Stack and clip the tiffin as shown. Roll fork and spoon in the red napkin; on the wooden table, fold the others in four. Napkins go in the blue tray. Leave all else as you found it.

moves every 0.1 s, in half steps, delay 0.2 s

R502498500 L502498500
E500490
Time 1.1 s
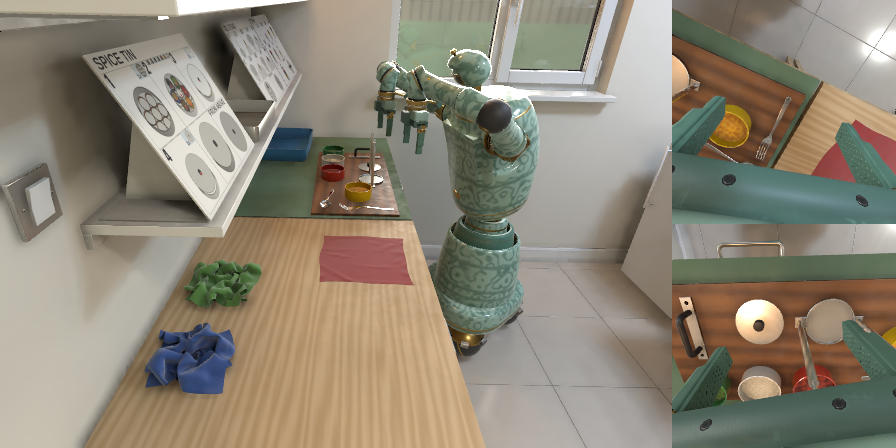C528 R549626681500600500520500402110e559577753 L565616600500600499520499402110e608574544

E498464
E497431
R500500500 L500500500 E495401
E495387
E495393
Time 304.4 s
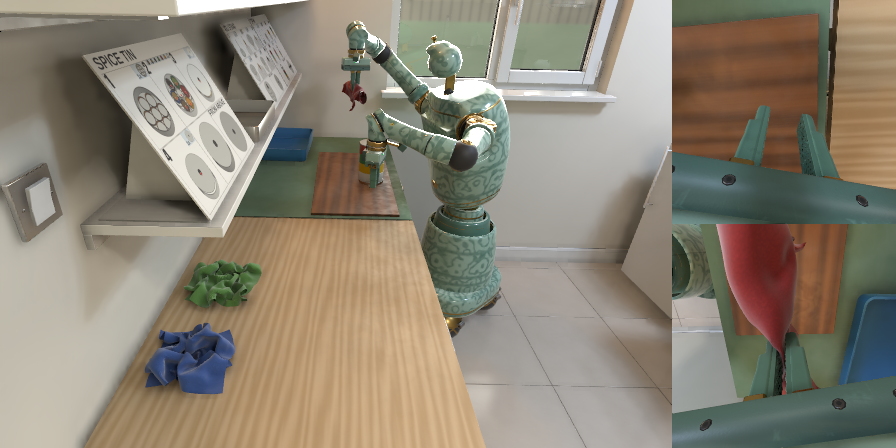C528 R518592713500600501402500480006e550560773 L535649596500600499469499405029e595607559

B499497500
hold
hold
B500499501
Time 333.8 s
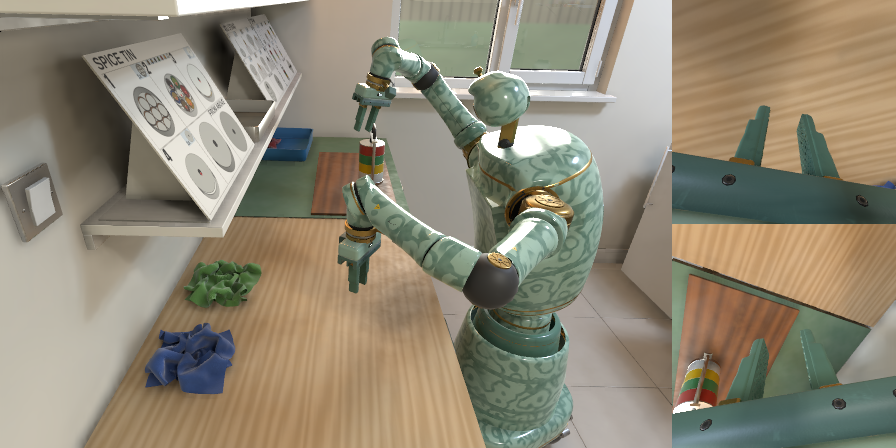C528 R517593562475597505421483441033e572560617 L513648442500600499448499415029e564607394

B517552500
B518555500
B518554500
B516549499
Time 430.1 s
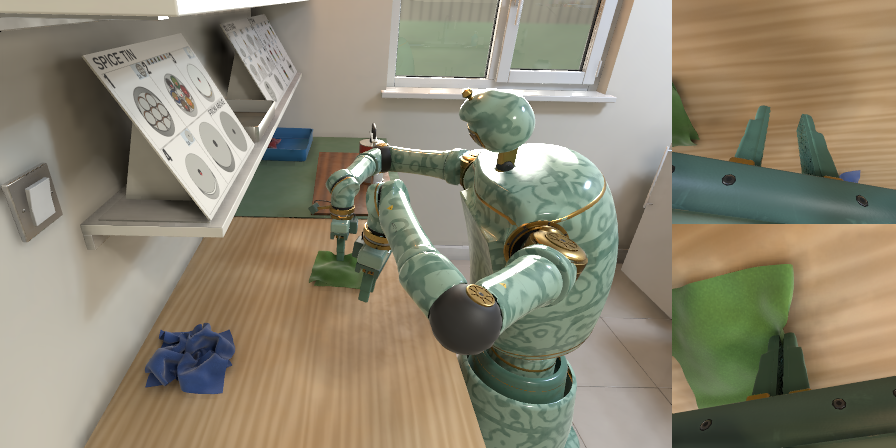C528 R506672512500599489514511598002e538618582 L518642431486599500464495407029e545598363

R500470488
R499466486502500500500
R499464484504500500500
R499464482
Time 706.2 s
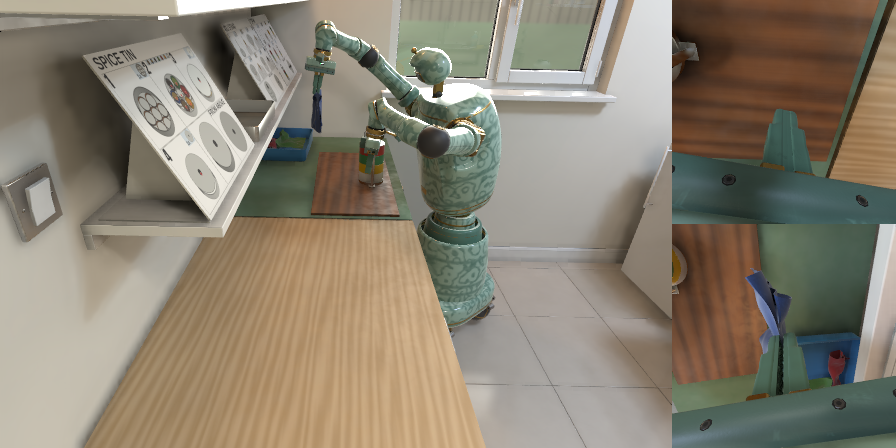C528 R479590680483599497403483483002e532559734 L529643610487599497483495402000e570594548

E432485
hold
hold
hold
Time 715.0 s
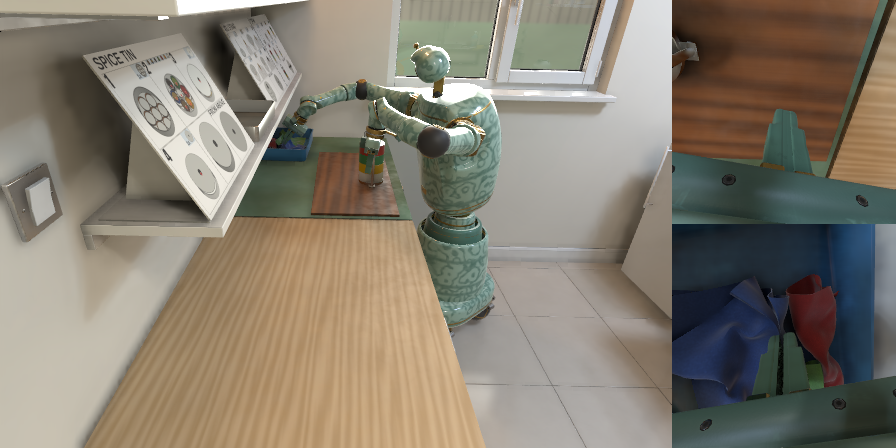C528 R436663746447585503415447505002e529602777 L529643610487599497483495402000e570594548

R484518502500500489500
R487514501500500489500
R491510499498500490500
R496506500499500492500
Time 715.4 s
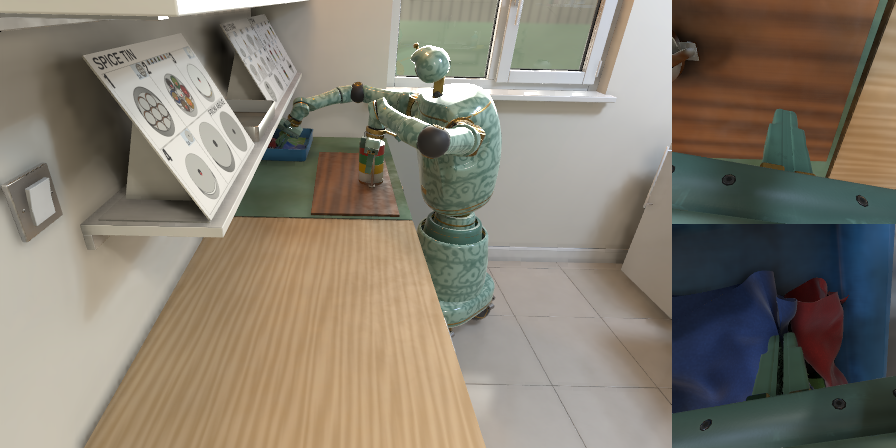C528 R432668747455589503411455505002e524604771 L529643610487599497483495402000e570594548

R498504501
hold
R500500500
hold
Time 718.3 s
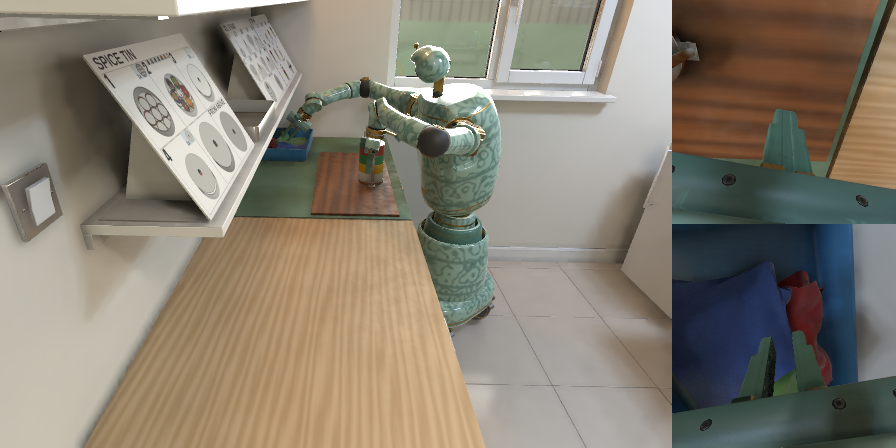C528 R442653748437578503422437504019e537599786 L529643610487599497483495402000e570594548

R517482506
R510490504501500502500
hold
R502498499
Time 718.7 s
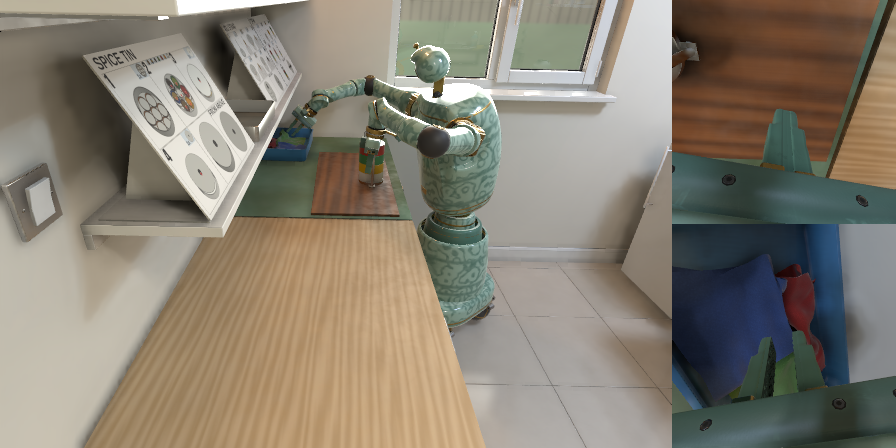C528 R446649750435576504424435504019e541598789 L529643610487599497483495402000e570594548

R502498499
hold
R502500504500500500497
R498500512503500501497
R497502525504500500497
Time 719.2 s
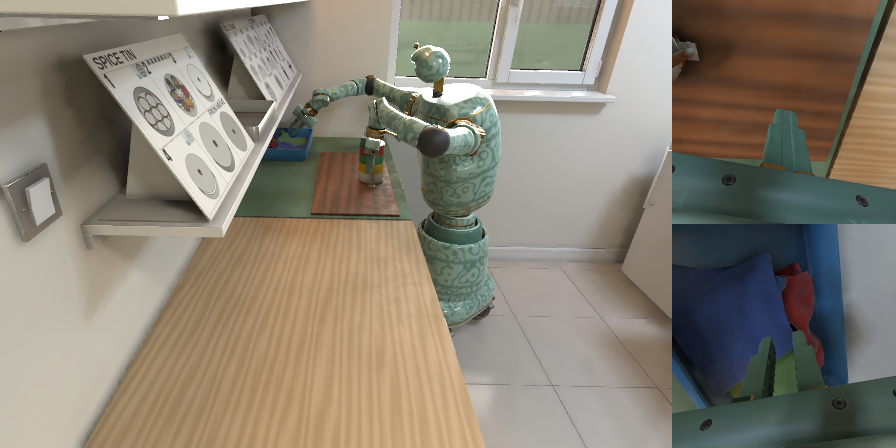C528 R446649750435576504424435504016e541598789 L529643610487599497483495402000e570594548

R495504541507500501500
R492506555511500500496
R491508568513500501500
R491508573515500500500
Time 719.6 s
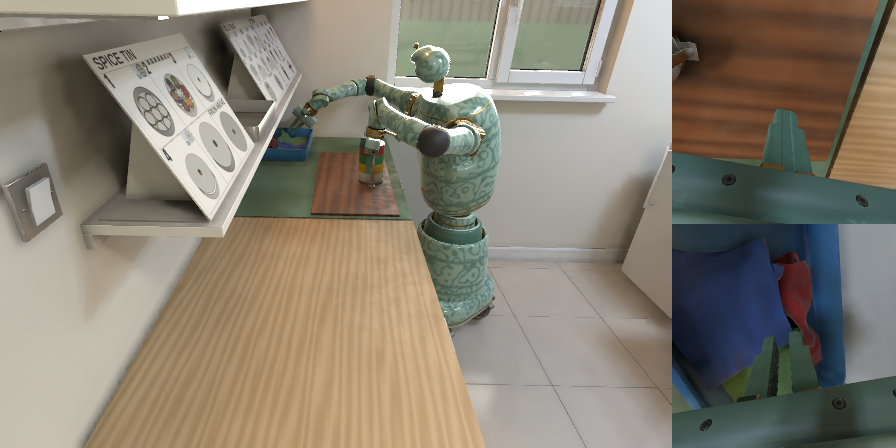C528 R445650758434575508425434500007e542599791 L529643610487599497483495402000e570594548

R490506571513500501500
R489506563512500502500
R490506554511500500500
R491506551511502500493
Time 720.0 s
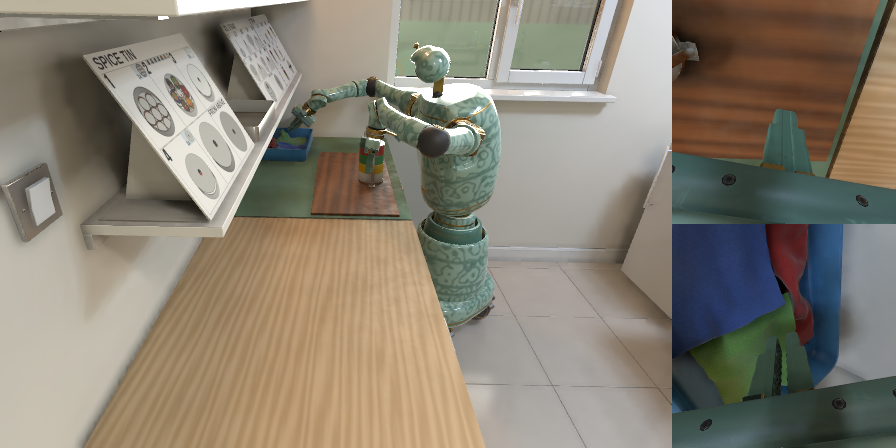C528 R442652771434574514425434494007e544601793 L529643610487599497483495402000e570594548

R490506549509502501500e497500499
R491506547509500501500e499494498
R493504542508500499500e499496498
R495502535506500500500e497502499
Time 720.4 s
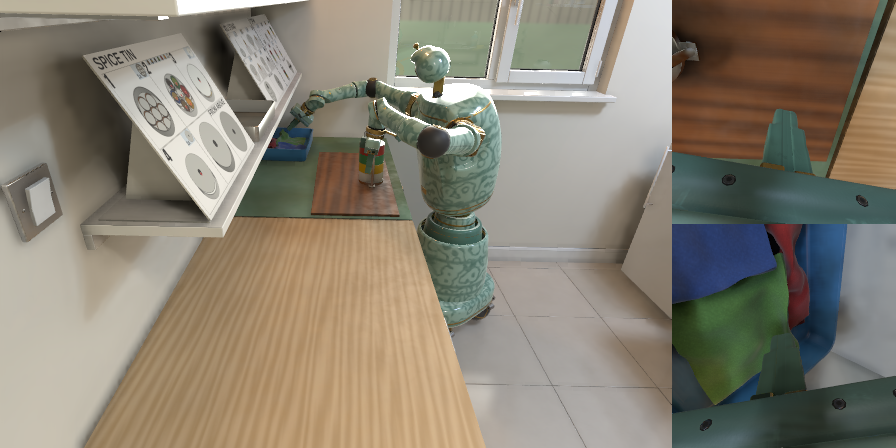C528 R439654783434572520425435489000e544601793 L529643610487599497483495402000e570594548

R495502524504500500500
R497500514
R500498506
hold
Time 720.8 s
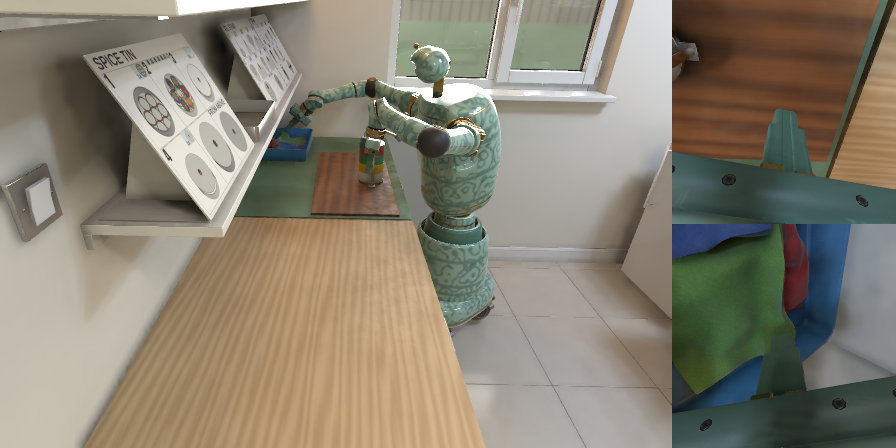C528 R438655788434572522425435487000e544602792 L529643610487599497483495402000e570594548

R502500499502500499500
hold
hold
hold
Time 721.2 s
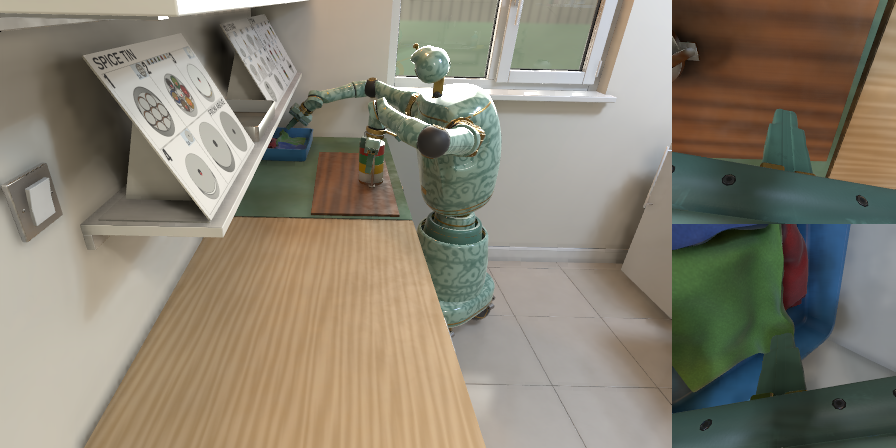C528 R438655789434572523425436486000e544602792 L529643610487599497483495402000e570594548

R500502500499500498500
R502508499498502496500
R504514500497502493500
R504520500495502489500
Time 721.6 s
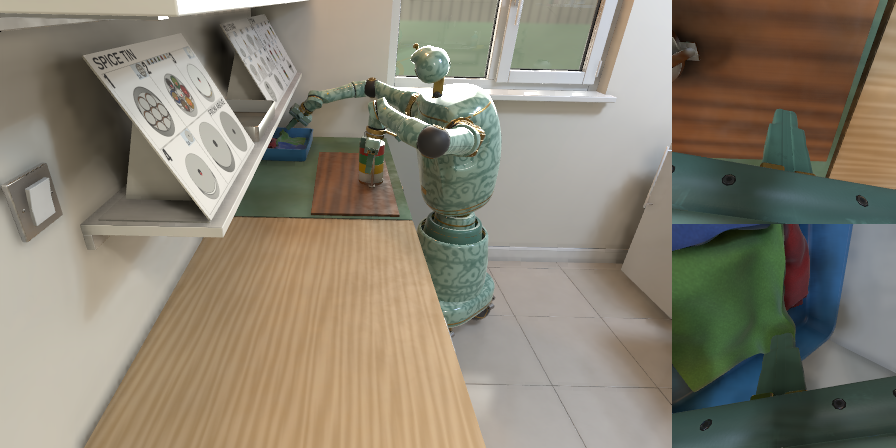C528 R438656788436573523423437488000e543602792 L529643610487599497483495402000e570594548

R504526500494504485500
R504530500493504483500
R506532500492504480500
R506530500490506476500
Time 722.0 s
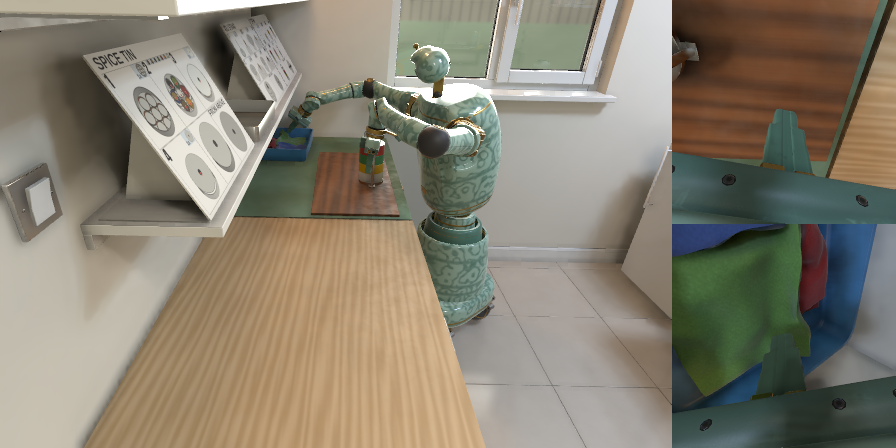C528 R439661789444580521417444491000e540602789 L529643610487599497483495402000e570594548

R506526500491506473500
R506524498491504471500
R506520498491504473500
R504516498493504477500
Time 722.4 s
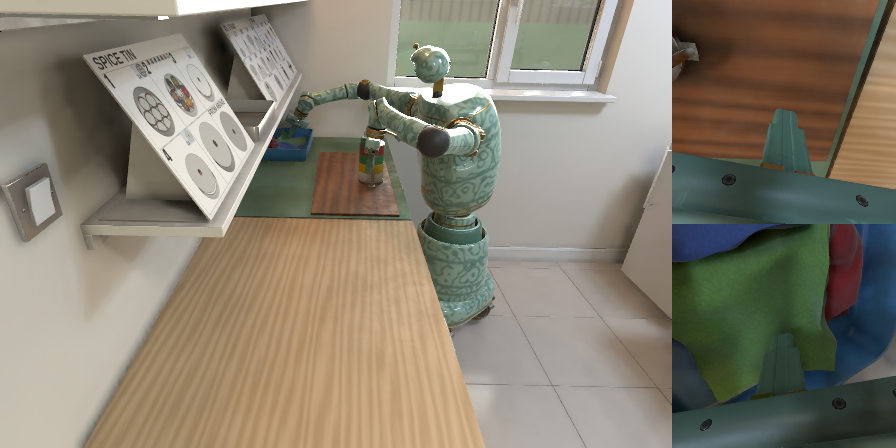C528 R440668789463591517407463498000e533603782 L529643610487599497483495402000e570594548

R504510498495502483500
R504506498495502489500
R502502499498502494500
hold
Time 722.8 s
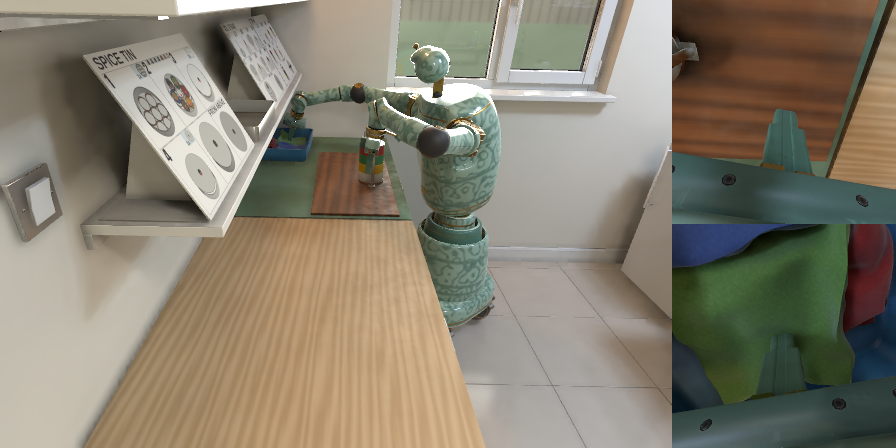C528 R441670789474595515404473501000e526606774 L529643610487599497483495402000e570594548

hold
hold
R500500500
R500506500
R500508500
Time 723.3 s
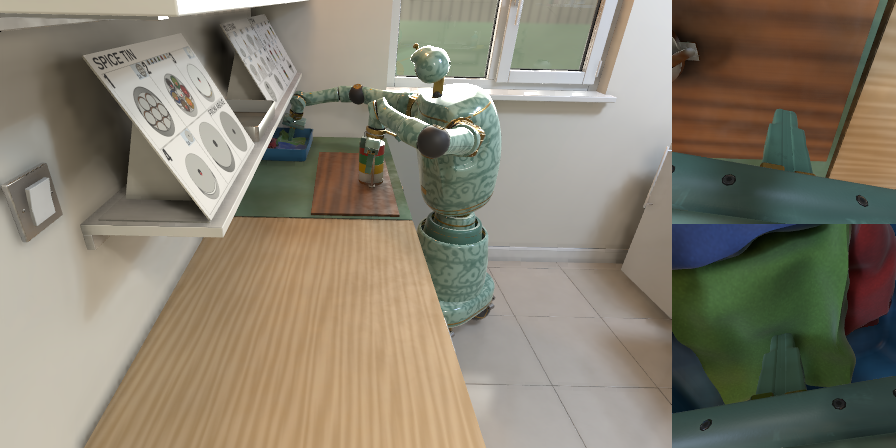C528 R441671789475596515403474502000e526606773 L529643610487599497483495402000e570594548

R503506501
R503502501
hold
hold
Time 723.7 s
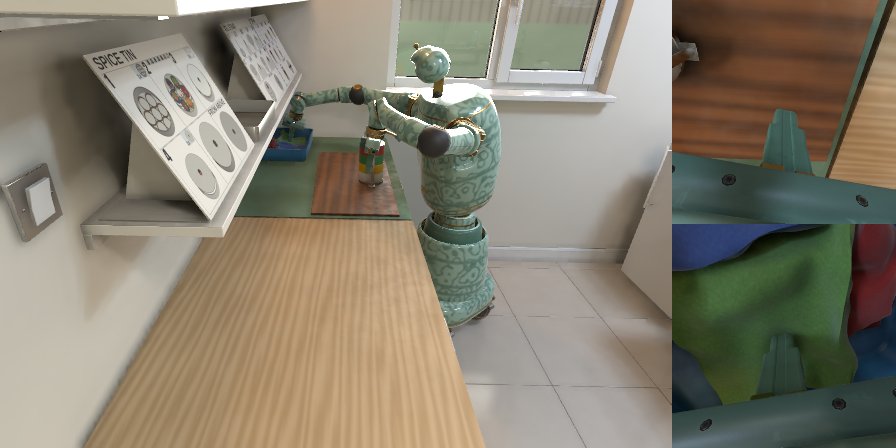C528 R441672789475596515403474502000e526606773 L529643610487599497483495402000e570594548

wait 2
R500500500
R503500501
R506500500
R509500501
R511500500
R513500499
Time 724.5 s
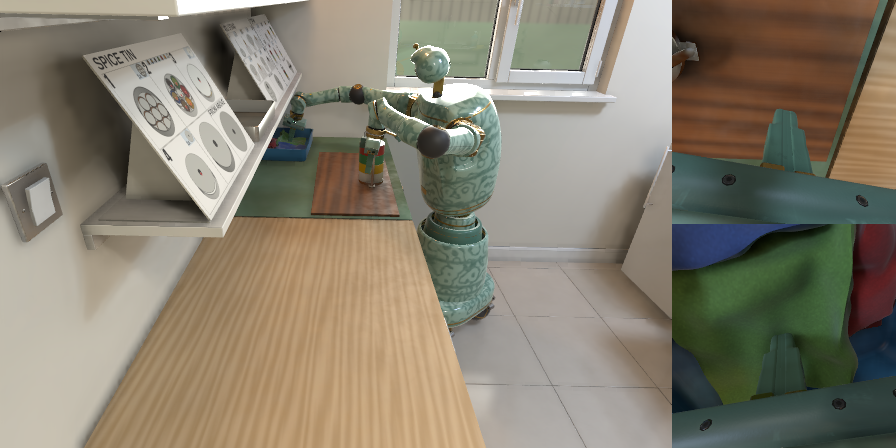C528 R442672789475596515403474502000e526606775 L529643610487599497483495402000e570594548

R513500501
R513500499
R513500499
R511500500
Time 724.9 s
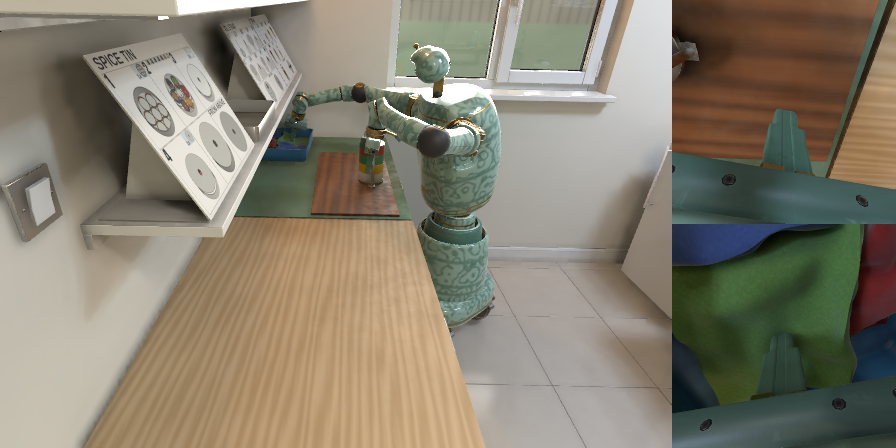C528 R444672788475596515403474502000e529605778 L529643610487599497483495402000e570594548

R509500501
R506500500
hold
hold
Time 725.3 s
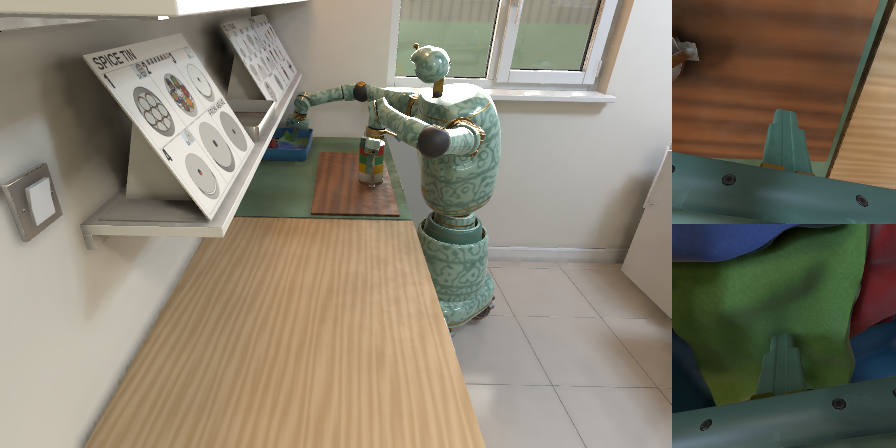C528 R446672788475596515403474502000e531604780 L529643610487599497483495402000e570594548

R500496500501500502500
R500492500502498506500
R499484503504498509500
R498478505505498513500
R494474507509496516500
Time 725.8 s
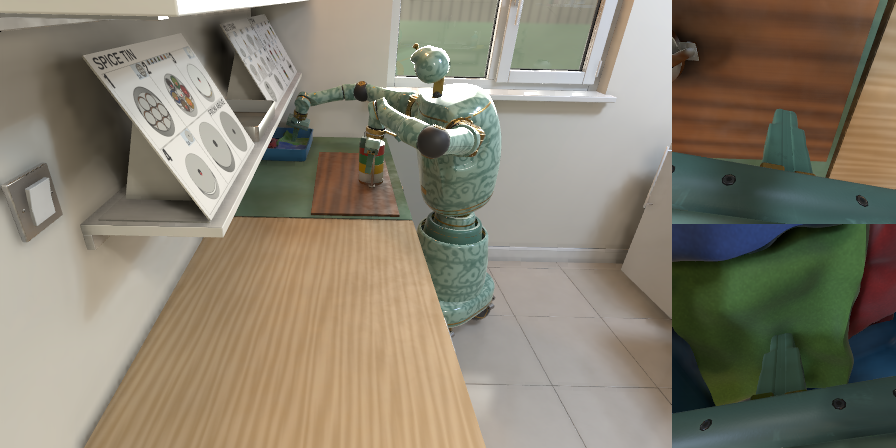C528 R445670788471594516404471500000e532603782 L529643610487599497483495402000e570594548

R489470511510496520500
R485470517511496521500
R483474522511496521500
R481478523512496519500
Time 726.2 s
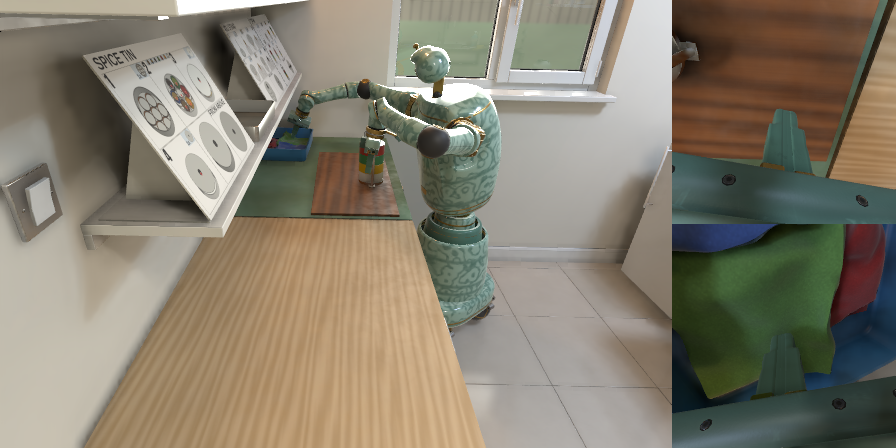C528 R443664791458588521409458496000e537602786 L529643610487599497483495402000e570594548

R479482522513496516500
R480490519511496511500
R483498516509498507500
R486506512505500502500
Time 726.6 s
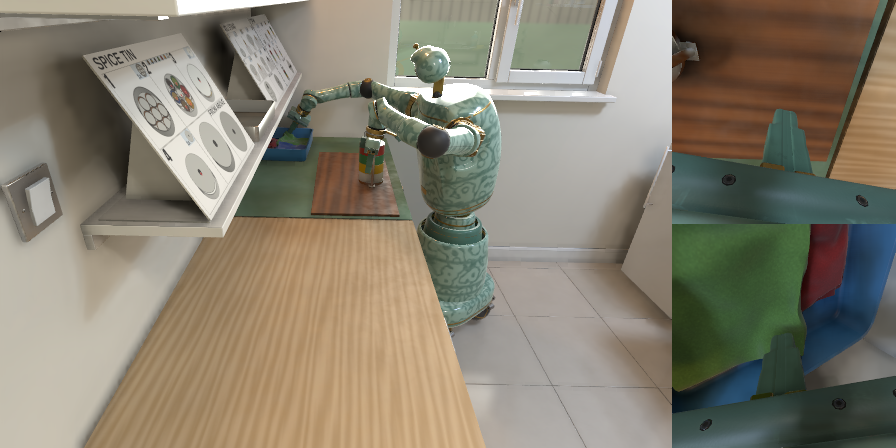C528 R438661795448581526415449489000e538602787 L529643610487599497483495402000e570594548

R489514509504502498500
R491518506502502495500
R493518503501502493500
R494518502500502494500
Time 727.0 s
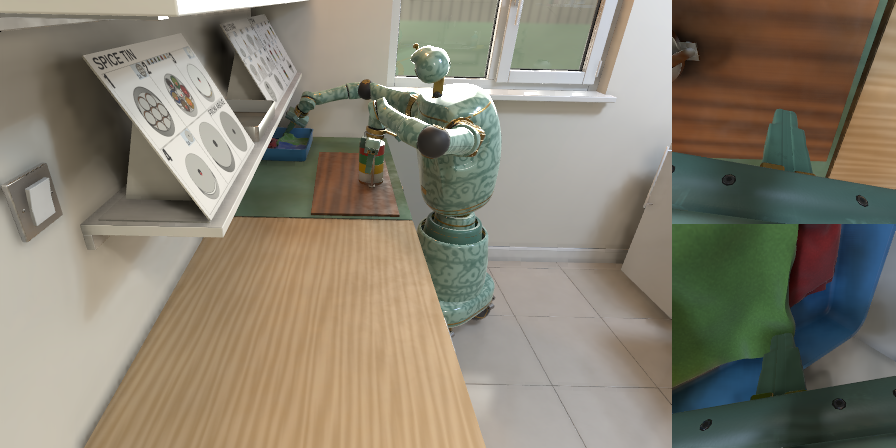C528 R436663797448580529415449488000e535603784 L529643610487599497483495402000e570594548

R496520502500502494500
R498518501
R498514501500502496500
R500510500
